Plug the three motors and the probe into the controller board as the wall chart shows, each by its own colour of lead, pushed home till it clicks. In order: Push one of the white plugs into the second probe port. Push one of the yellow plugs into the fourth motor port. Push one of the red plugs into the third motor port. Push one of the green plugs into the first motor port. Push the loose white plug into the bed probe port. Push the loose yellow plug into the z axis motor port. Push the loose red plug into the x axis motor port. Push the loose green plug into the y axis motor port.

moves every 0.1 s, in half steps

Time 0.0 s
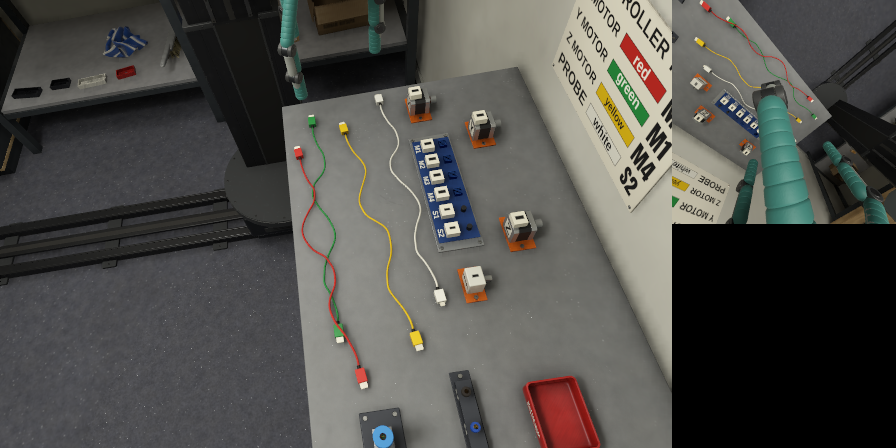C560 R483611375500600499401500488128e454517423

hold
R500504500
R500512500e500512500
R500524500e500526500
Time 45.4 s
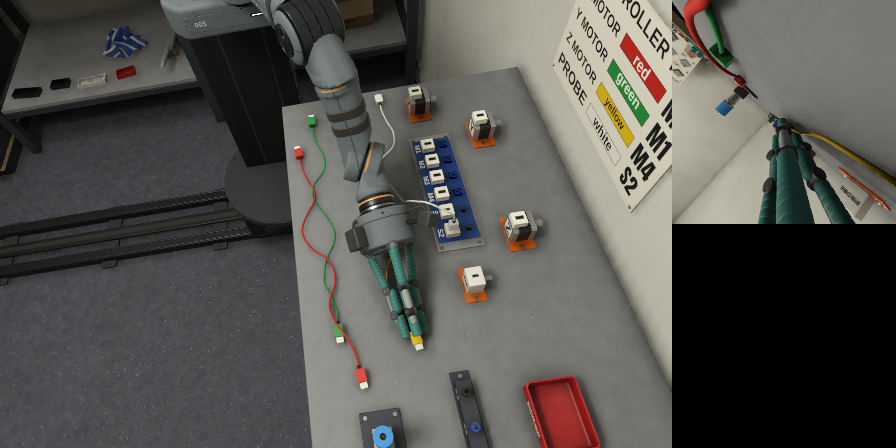C560 R510688304523532408492595531019e477614400

R503434538498486514500
R506424546494472530500
R508430545493460546500
R506438541491452557500
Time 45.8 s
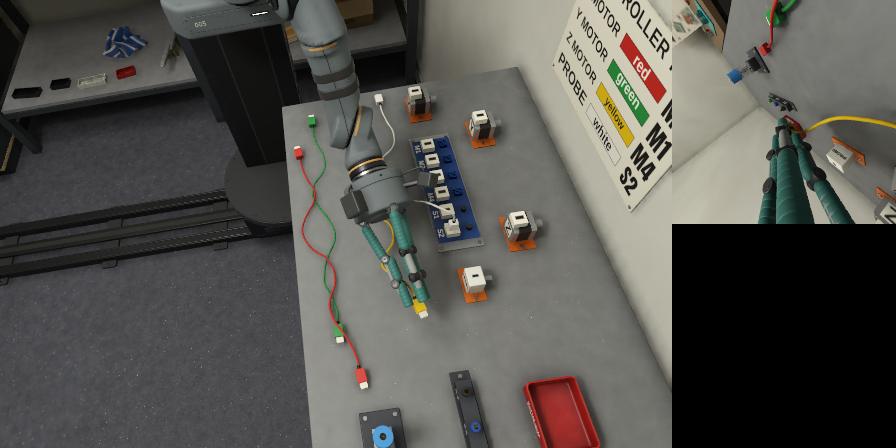C560 R512673314532535412467591525019e474595403

R507444539491450560500
R510446542493450561500
R512450546494452563500
R513456550496452564500
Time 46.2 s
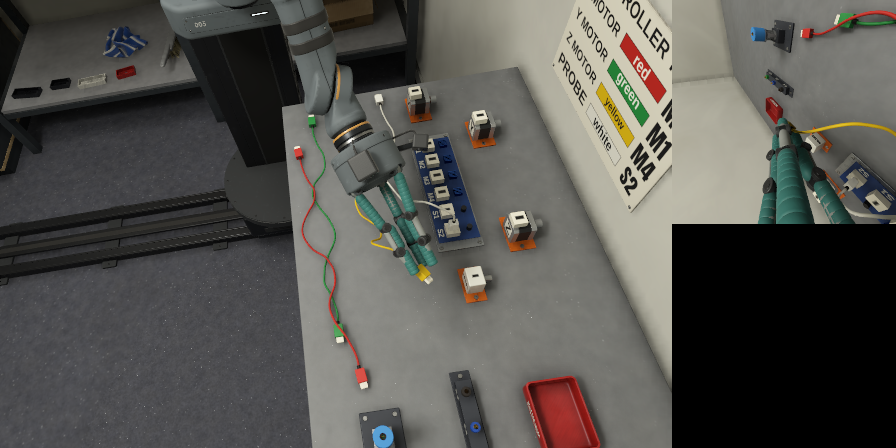C560 R514661323543549424425566500019e466577409

R518462554497452562500
R519468559500450559500
R524478563501448558500
R525486561500446557500
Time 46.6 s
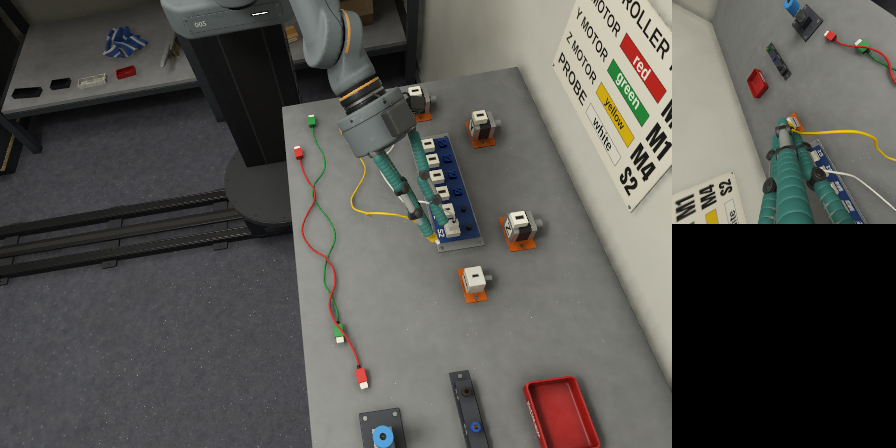C560 R518654336542568439409528468019e463566418

R525492561501444555500
R527498565501442552500e493504502
R527502571501438550500
R533502571502438548500
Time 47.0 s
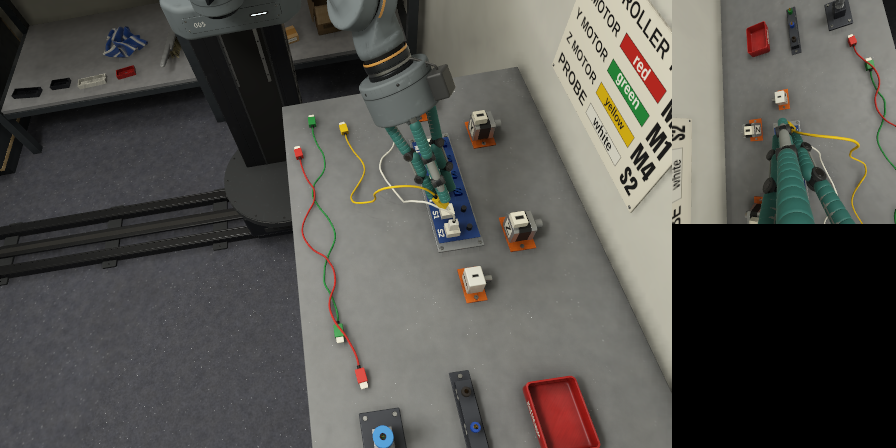C560 R524653349534583456427494432019e462566420

R533504568499436548500
R530506565498436547500
R524512563495440547500
R521520560492442547500
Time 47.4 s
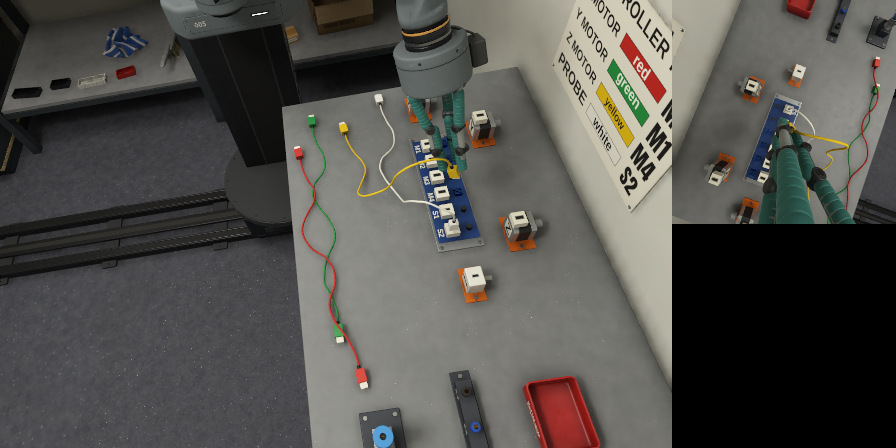C560 R530655363520592468471474408019e472570423

R513536548493448543500
R504550537493458537500
R491568522495474526500
R485576511498488511500
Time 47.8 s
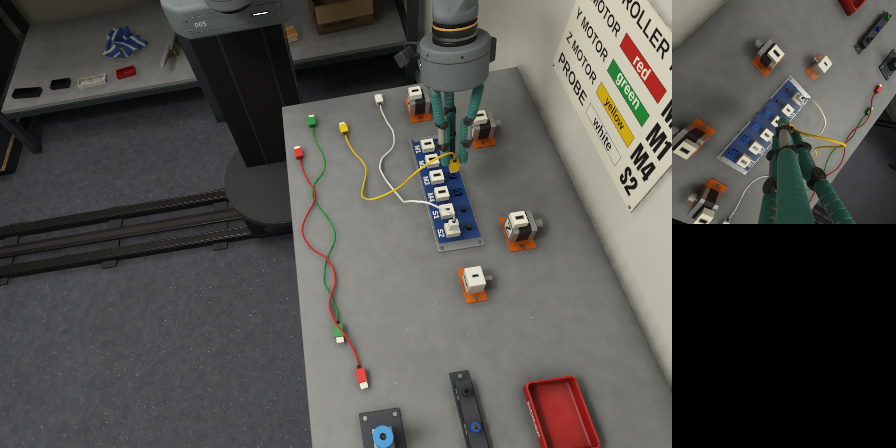C560 R532665372504594467509467406019e482576426

R485568502500496503500
R487548499
R492524500
hold
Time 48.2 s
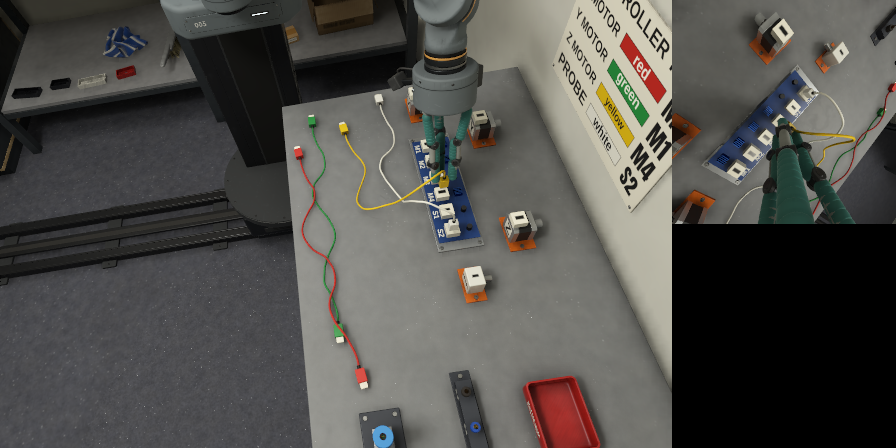C560 R529677372504594467511467406019e483579425

hold
hold
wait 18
R500502500
R501504501
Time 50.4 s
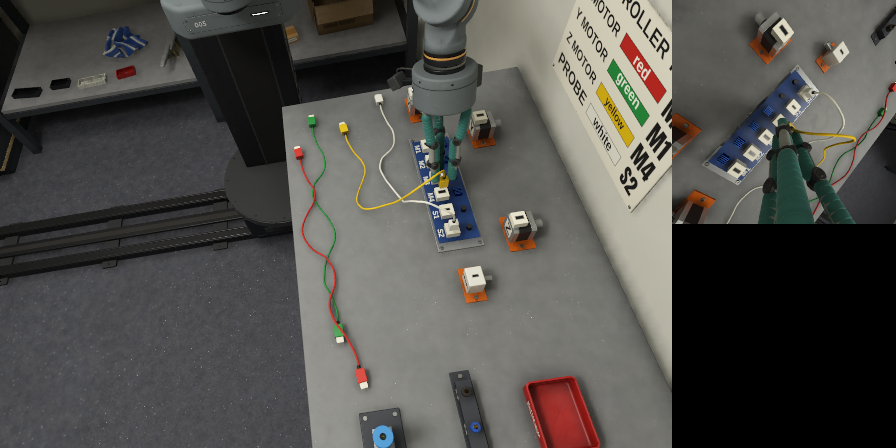C560 R529677372504595468511467406019e483579425

R500508503499500501500
R500510503499498501500
R500510503499498501500
R499510501
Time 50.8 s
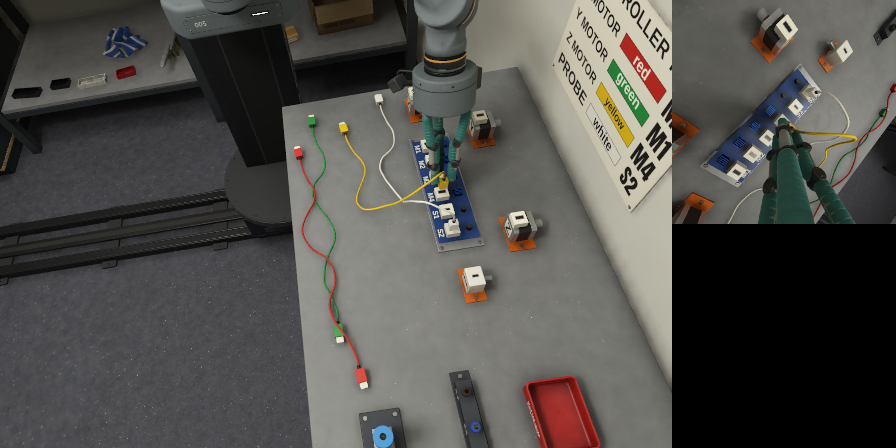C560 R529678373503594467512467406019e484580425

R501510501
R500510500
R500510500
R500510500
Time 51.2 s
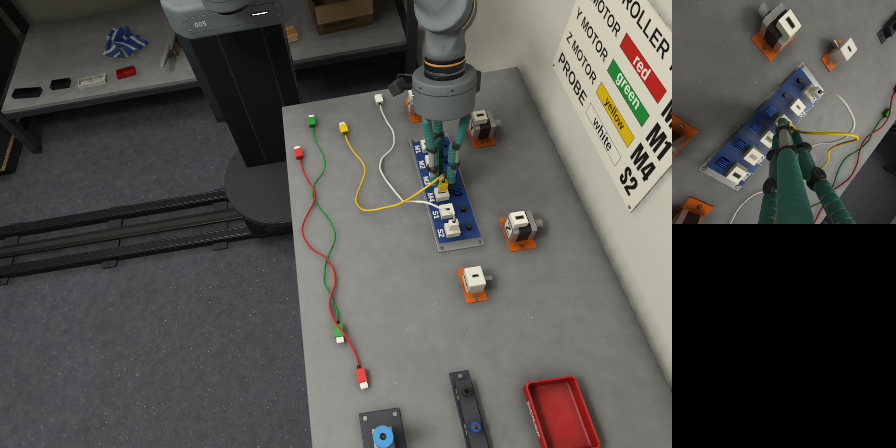C560 R529681373503594467512467407019e485581425

R500510500
R500510500
R499514499
R499516499
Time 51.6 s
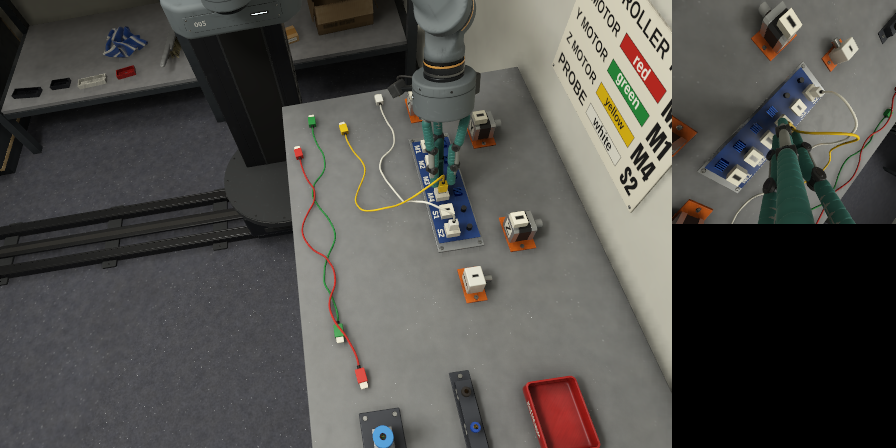C560 R529682373503594466512466407019e485581424

R497518500
R497520500
R497524500
R499522499
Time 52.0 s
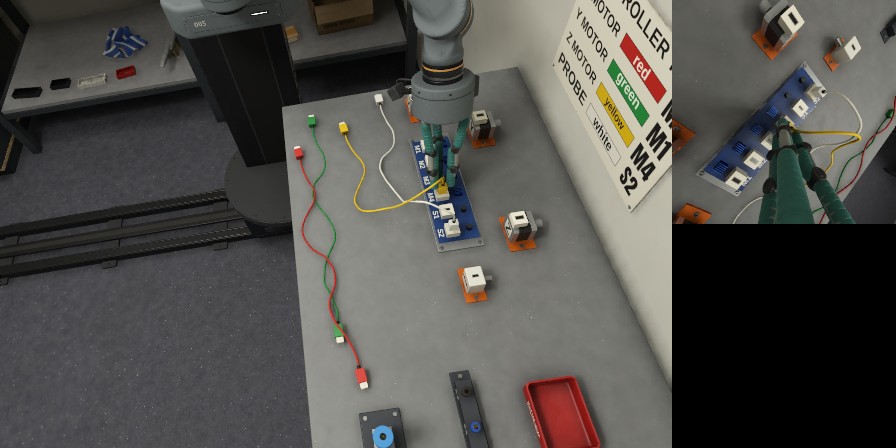C560 R529683373504594466512465407019e485582424

R497522500
R497524500
R497524500503500503500
hold
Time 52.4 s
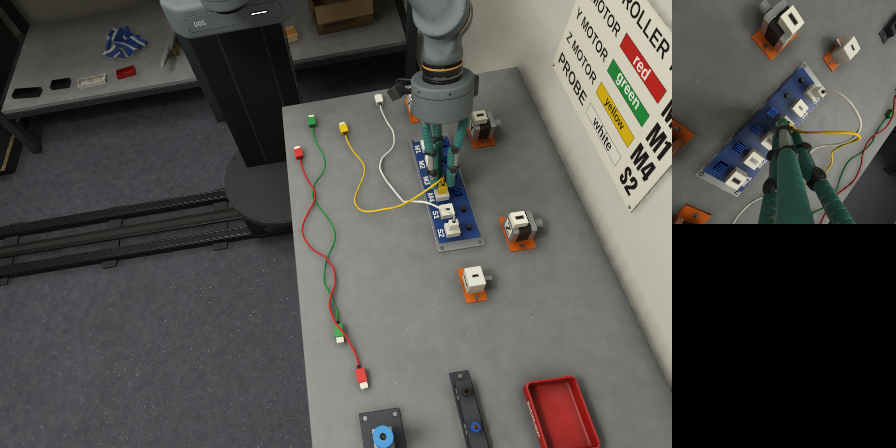C560 R529683373504594465512465407019e485582424

hold
hold
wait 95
R497516500
R497508500
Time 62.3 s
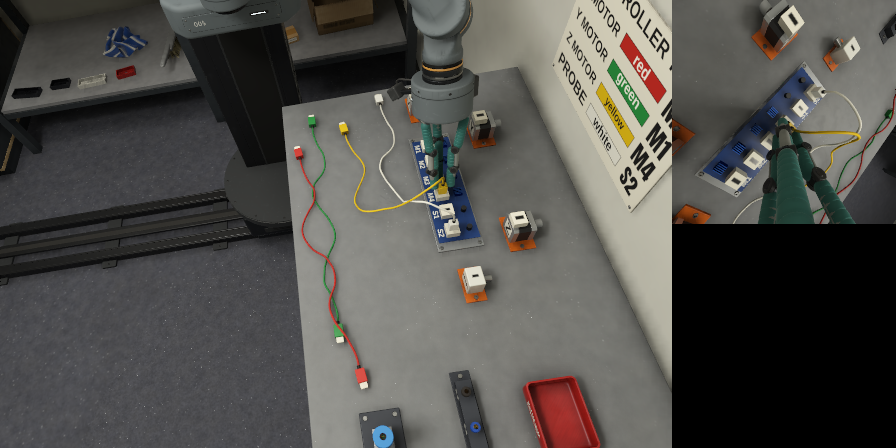C560 R529683373504594465512465407019e485582424

R500504500
R500500500503500503510
R499498501501500501509
hold
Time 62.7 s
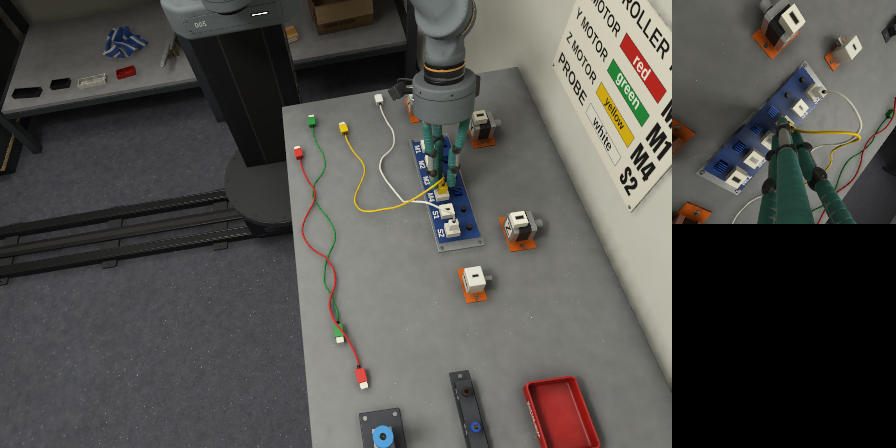C560 R529683373503594467512467407025e485582424

hold
hold
hold
hold
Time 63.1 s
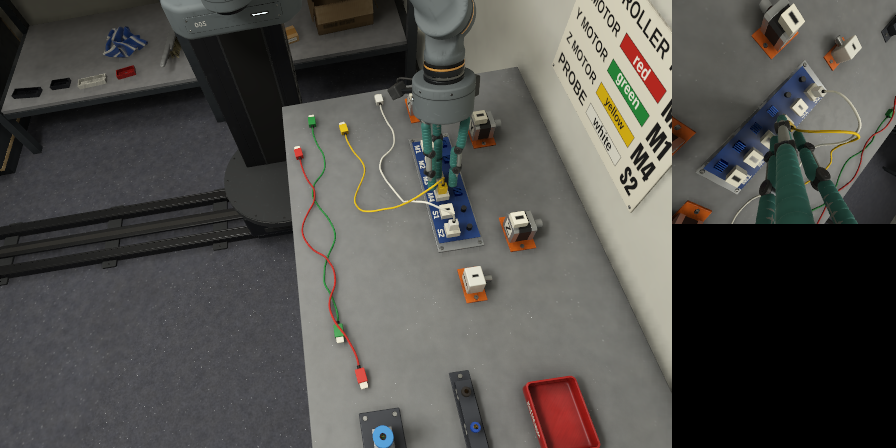C560 R529683373503594467512467407028e485582424

hold
hold
R499478507
R499454516
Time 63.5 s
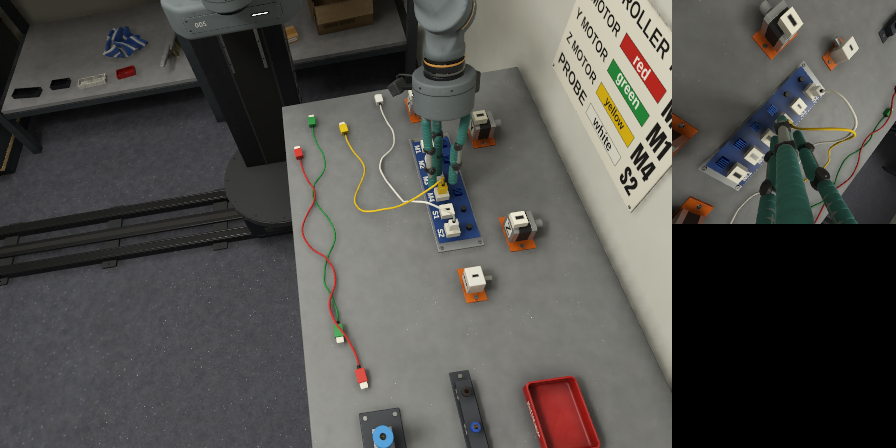C560 R529679374503594467512466407028e485581425

R498424526500504497500
R496406528502510491517
R484404512506528479500
R470414486511548464500
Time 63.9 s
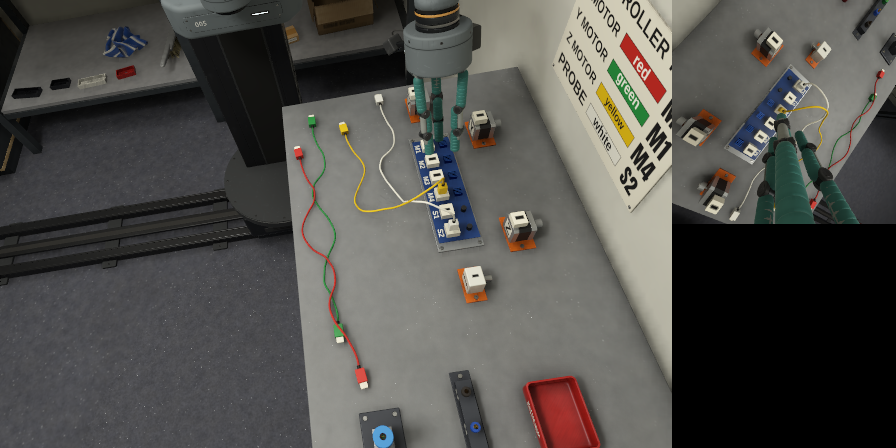C560 R527660378510594468494468405039e476569430

R456442454515562460500
R449470431517570461500
R450490419517572464500
R448496414514574467500
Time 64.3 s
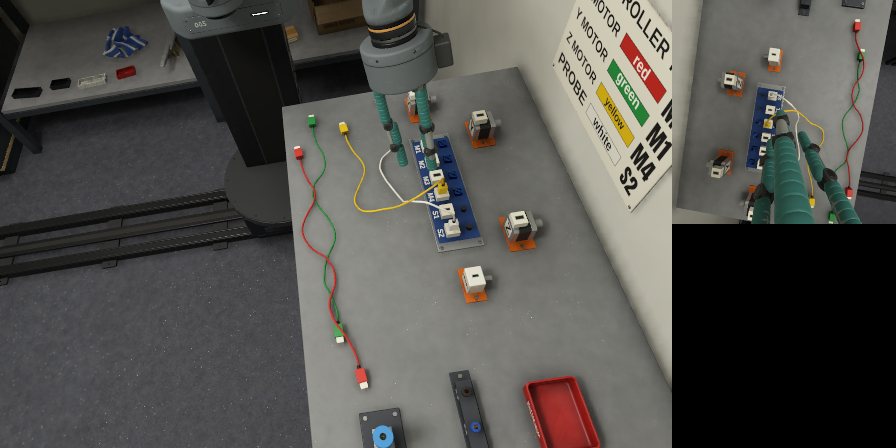C560 R516654363521593470440488421045e462564424

R447498416509572467500
R447498419504572466500
R447498419498570463500
R450498421494566459500
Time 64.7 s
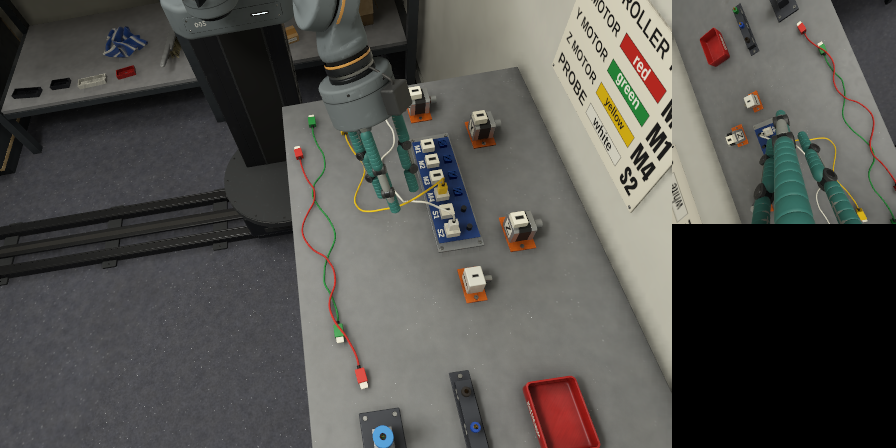C560 R504653345527587459408511462045e453563418

R450498424490562455500
R452498428490558452500
R455500434488552451500
R455504434486550447500
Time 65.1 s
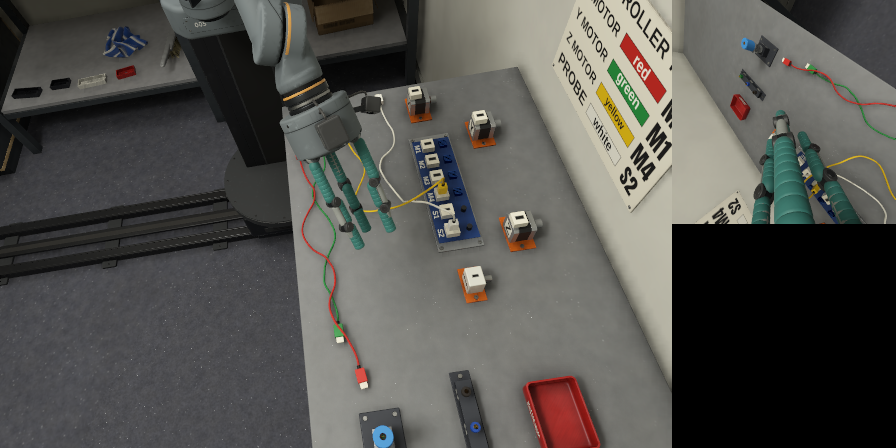C560 R494653329535571439410544500045e446562415

R459512435488548445500
R462522435489548444500
R472534439492546444500
R482546443493548442500
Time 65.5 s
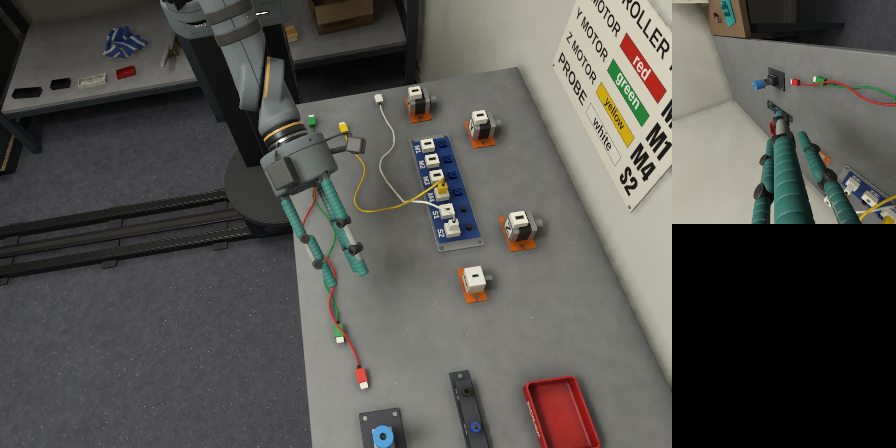C560 R485658316536551422441577524045e443570405

R491558448495548441500
R495568452498548443500
R502580456502542453500
R511584461503532467500
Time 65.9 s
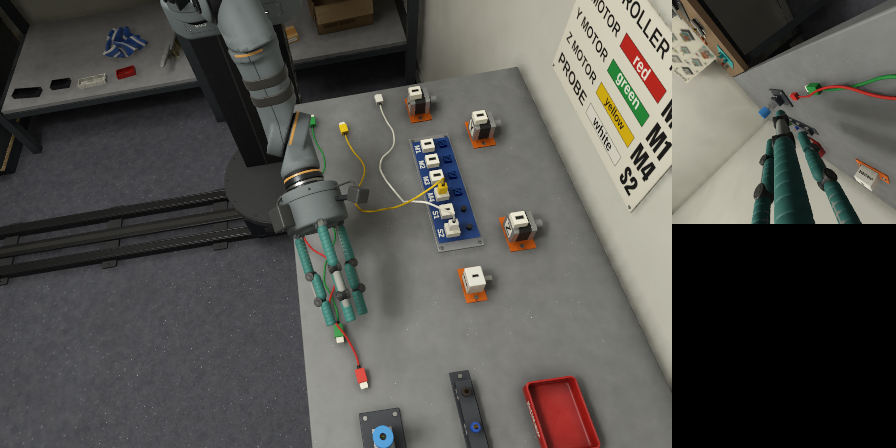C560 R484674305525538411485592536045e452590395

R514570470502518483500
R510550480
R505524491
hold
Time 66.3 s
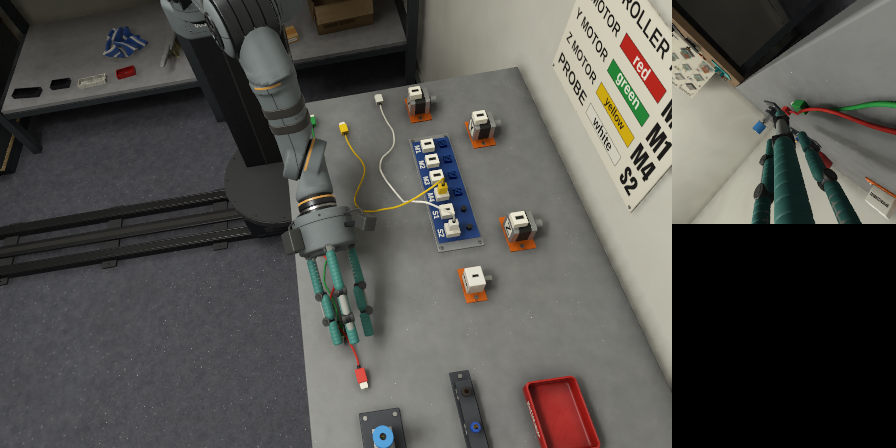C560 R485683301522538410491593537045e456603391

hold
R504500501500500500500
hold
R501502490500500500484
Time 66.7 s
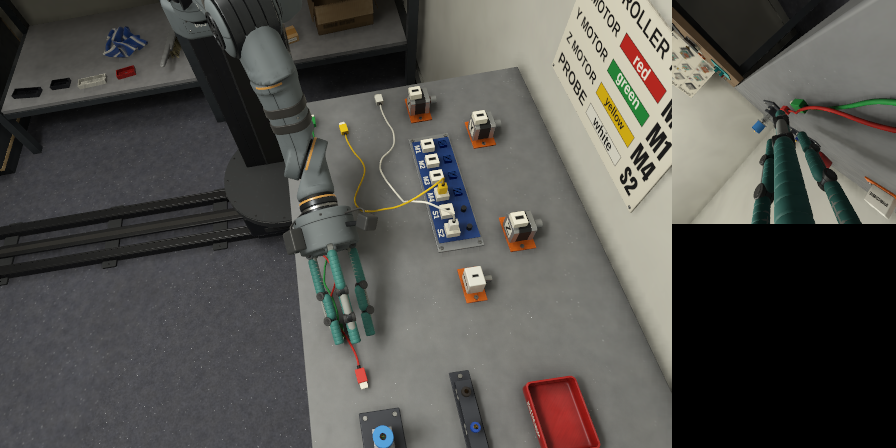C560 R486683301522538410491593537045e456603392

R502508474500498500500
R504514460
R505522450500498500500
R507524457500496500500
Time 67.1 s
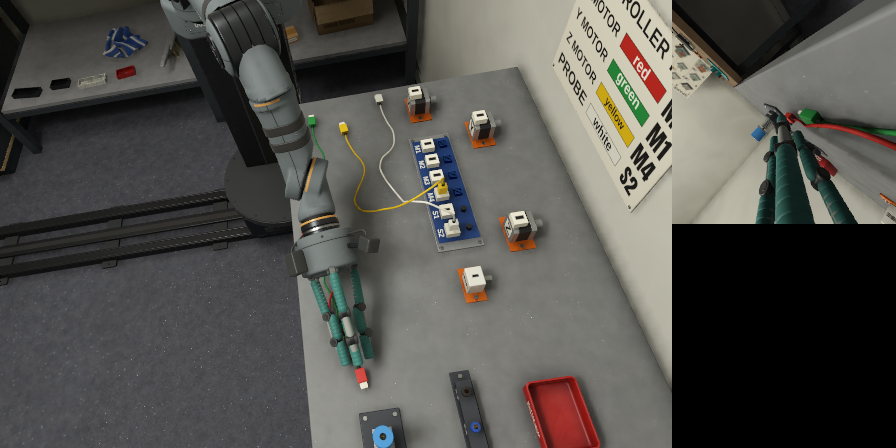C560 R486686292523538410491593536029e454609389

R506522473
R502516486500500500495
R501510496
R501506499
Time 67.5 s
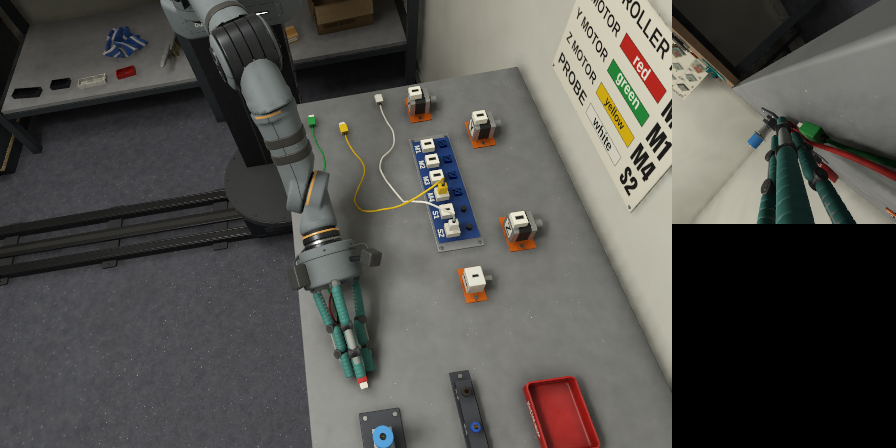C560 R487689289523538410491593536024e454615388

hold
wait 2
R500502500500500500483
hold
hold
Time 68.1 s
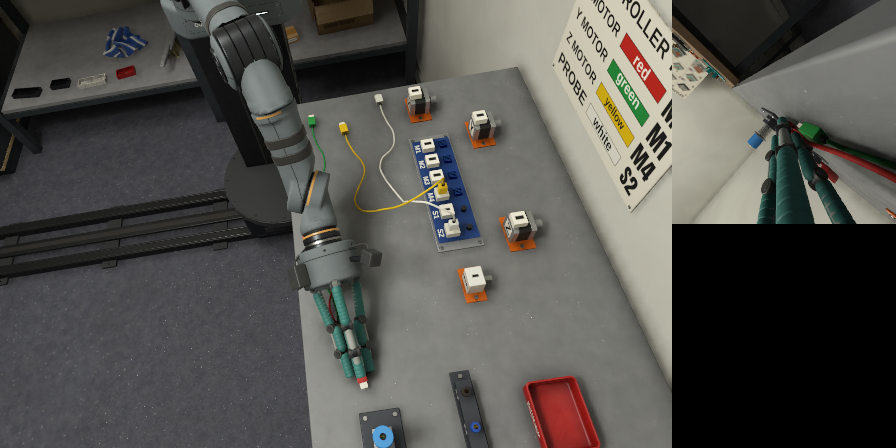C560 R487689289523537410491593536021e454615388

hold
hold
hold
hold
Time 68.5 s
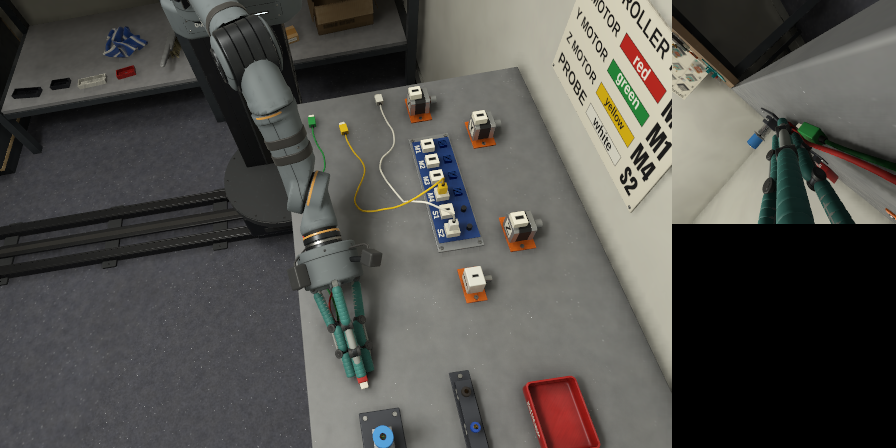C560 R487689289523538410491593536019e454615388

hold
hold
hold
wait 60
R500480511
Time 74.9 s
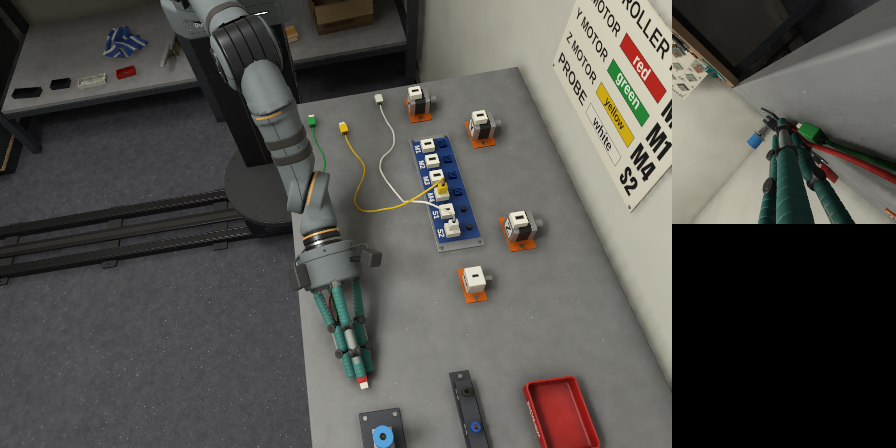C560 R487689289523538410491593536019e454615388

R502454524499498501500
R509426541498488511500
R512410555494474524500
R515408560489460539500
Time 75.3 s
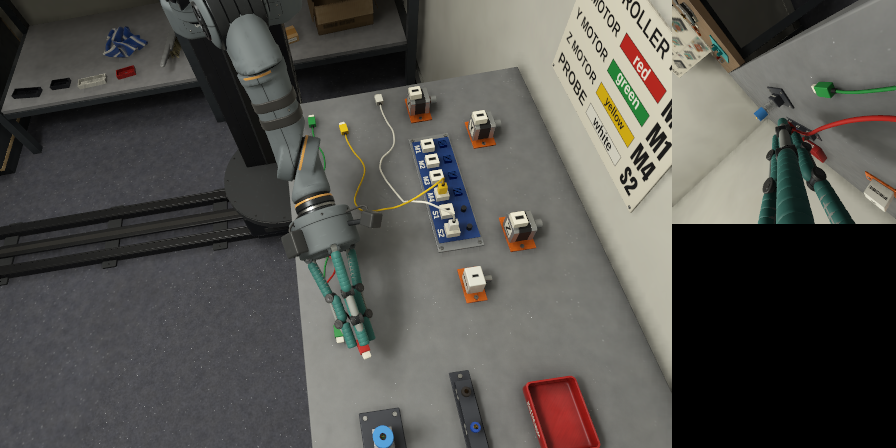C560 R489673299530538412474592531019e453598391

R515414560484450550500
R520422564481446556500
R527430571478444556500
R536446582478446559500
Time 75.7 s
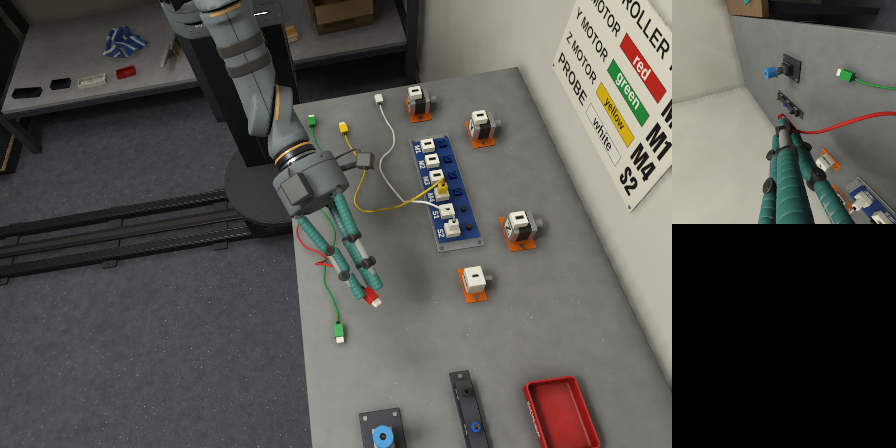C560 R494657313546542422433574500019e445579399

R545462590477446560500
R551480593478448562500
R552494591481448562500
R553500590486450563500
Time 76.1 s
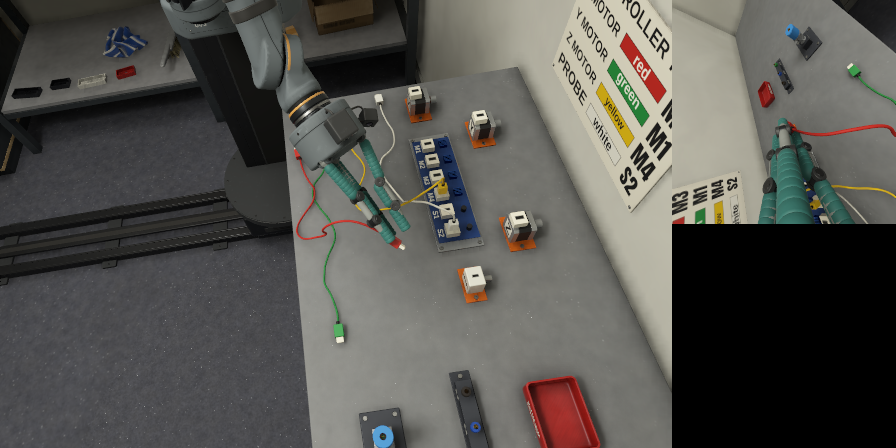C560 R505653333552554434414534461019e447567410

R550502587488450563500
R549504586493450564500
R547504582495452561500
R546502580497452560500
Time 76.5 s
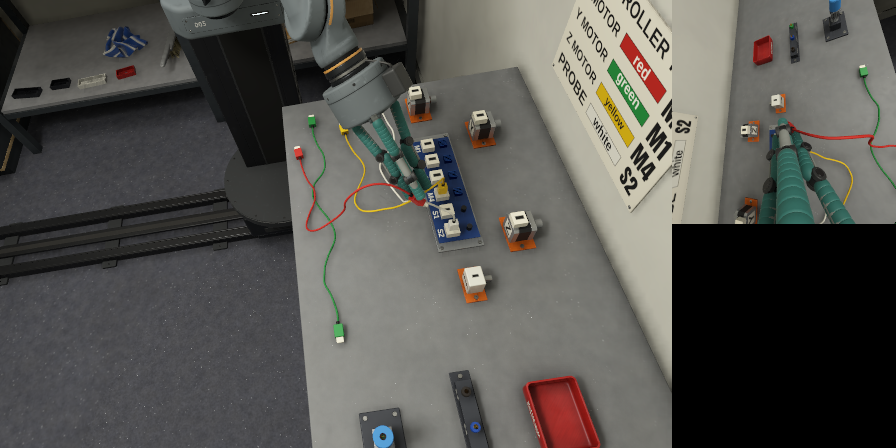C560 R515654351544574449428494431019e454560422

R544500579498450561500
R543500577498450561500
R541500576497450560500
R541504579495448558500
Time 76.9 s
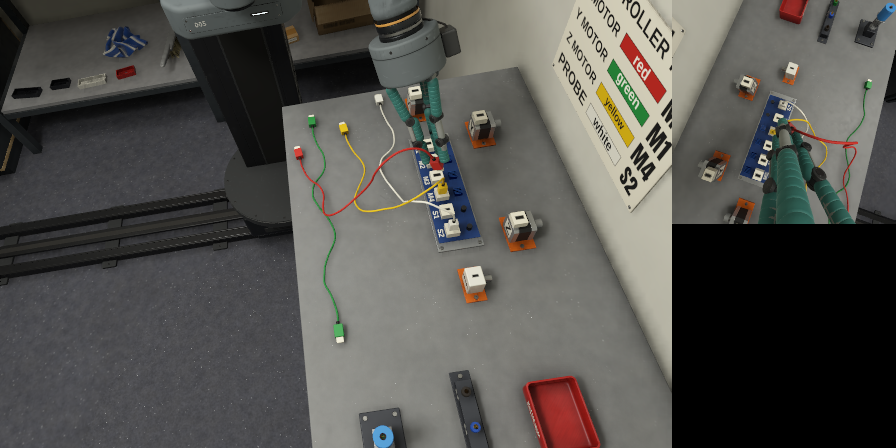C560 R525654368524589461468469411019e467560431

R540512578495448555500
R531530569495454547500
R521552557494464536500
R504570537497478521500
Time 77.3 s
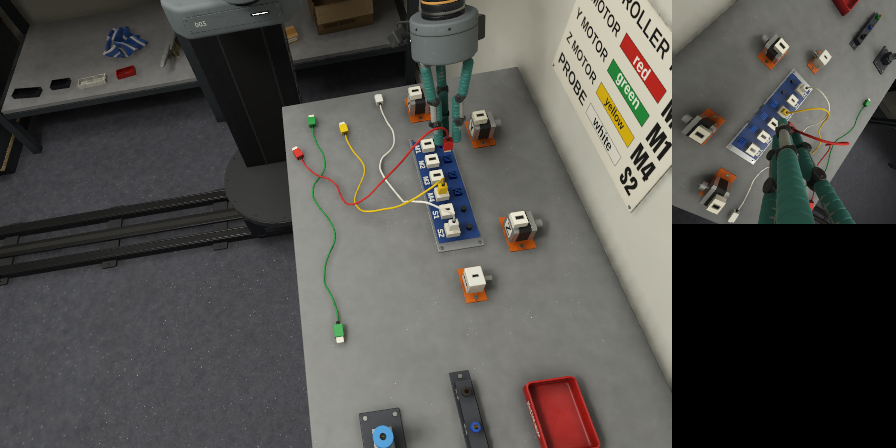C560 R531663382506592462508462408019e481566437

R491578519499490510500
R486570506
R487550499
R493524499
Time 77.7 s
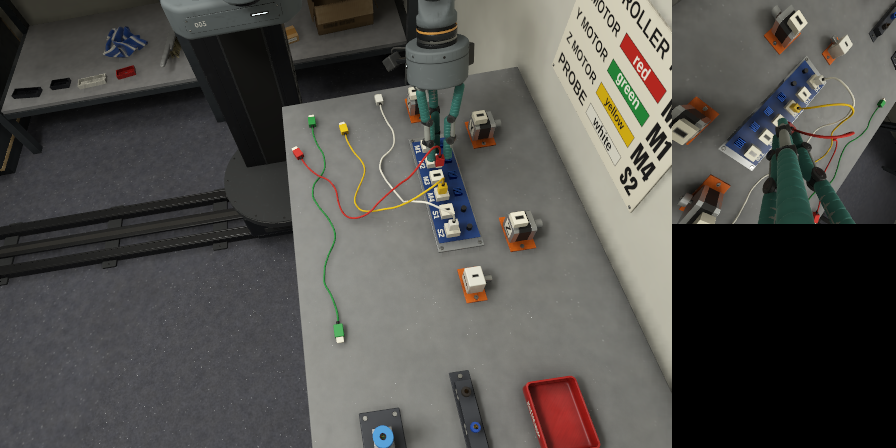C560 R528676383505593462511462408019e485570435

hold
hold
hold
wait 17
R500502500
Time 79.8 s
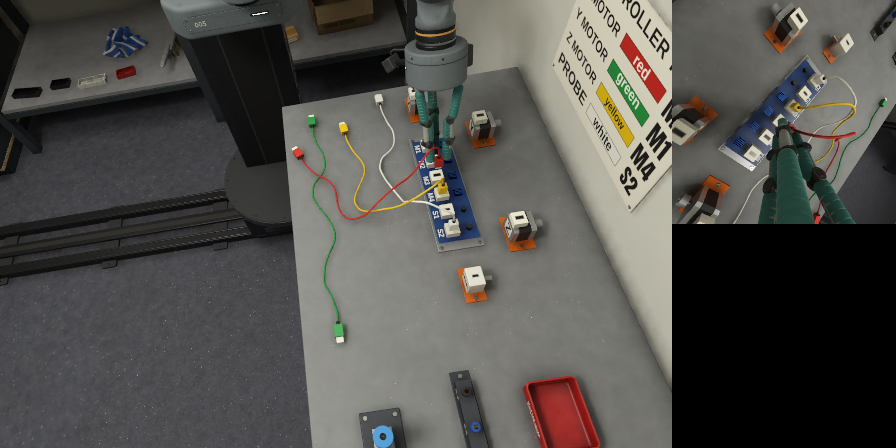C560 R528676383505593462511462408019e485570435

R500506500499500501500
R500510500
R500510500
R500510500499498501500
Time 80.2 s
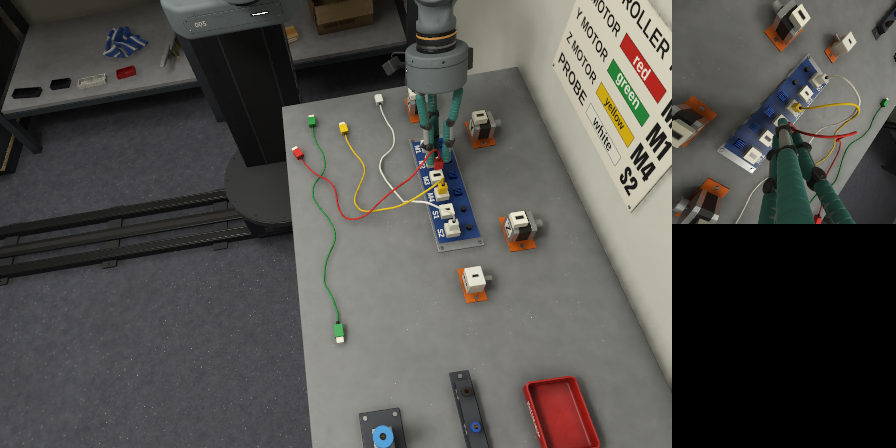C560 R528678383504592462511462408019e486571435

R499510499
R500510500
R500508500
R500508500
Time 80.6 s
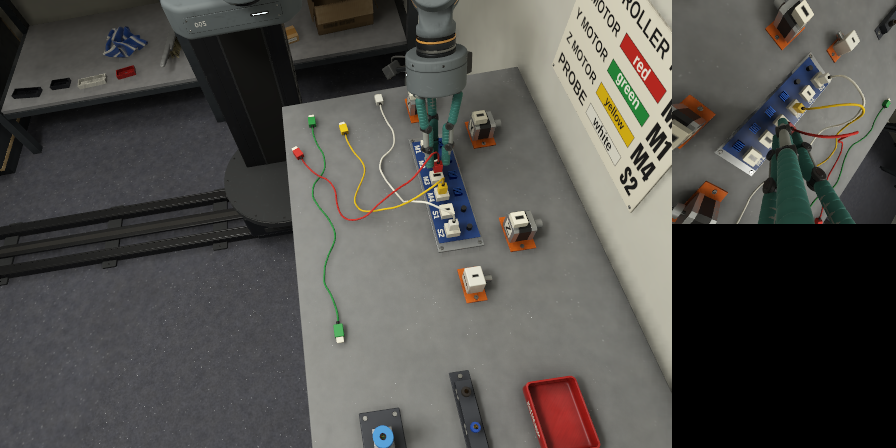C560 R528680383504592462512461409019e487573434

R500510500
R500510500
R500510500
R500510500
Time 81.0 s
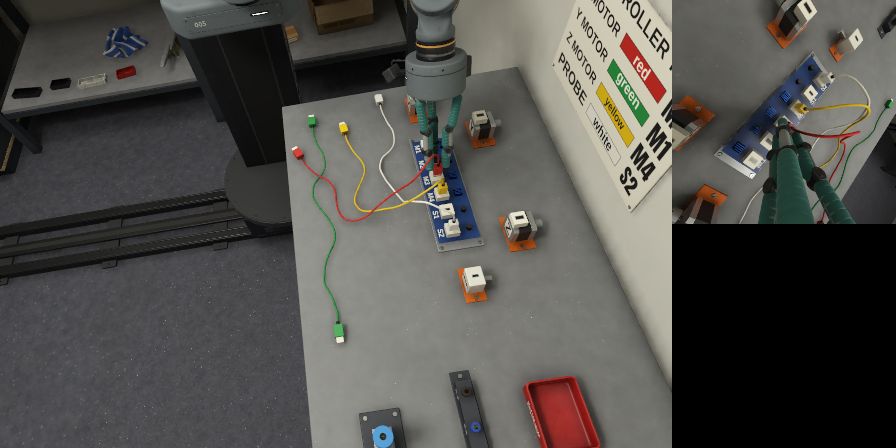C560 R528682383504592461512461409019e488574434

R500510500
R500512500
R499516499
R499518499
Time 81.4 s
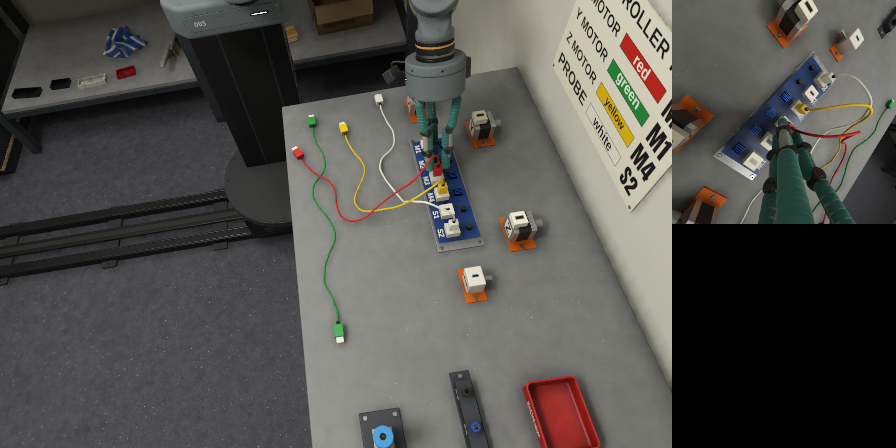C560 R528683383505592461512460409019e489574434

R499520499
R499522499
R499520499501500501500
R497522500
